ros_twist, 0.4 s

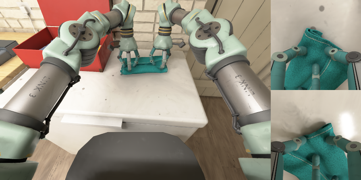R 632 -134 22, -20 1 -98, -55 83 12, 49, tips 0 -32 147, 29 17 146, -28 16 147. L 613 32 23, -19 -4 -98, 42 90 -12, 44, tips 0 30 147, 26 -15 147, -26 -15 147. Base. Head 0 48. Camera 105 0 401, 66 0 -75, 0 -100 0

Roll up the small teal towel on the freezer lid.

right_twist: {linear: {x: -0.002, y: 0.001, z: 0.000}, angular: {x: 0.00, y: 0.01, z: 0.00}}
right_gripper: {position: 0.033}
right_thumb: {thumb_x: 0.000, thumb_y: 0.021, thumb_z: -0.008}
right_index: {index_x: -0.023, index_y: -0.013, index_z: -0.007}
right_middle: {middle_x: 0.027, middle_y: -0.015, middle_z: -0.010}
left_twist: {linear: {x: -0.002, y: 0.002, z: 0.000}, angular: {x: 0.00, y: 0.00, z: 0.00}}
left_gripper: {position: 0.029}
left_thumb: {thumb_x: 0.000, thumb_y: -0.018, thumb_z: -0.007}
left_index: {index_x: -0.024, index_y: 0.014, index_z: -0.008}
left_middle: {middle_x: 0.025, middle_y: 0.015, middle_z: -0.010}
cmd_vel: {linear: {x: 0.000, y: 0.000}, angular: {z: 0.000}}
head: {pan: 0.00, tilt: 0.00}
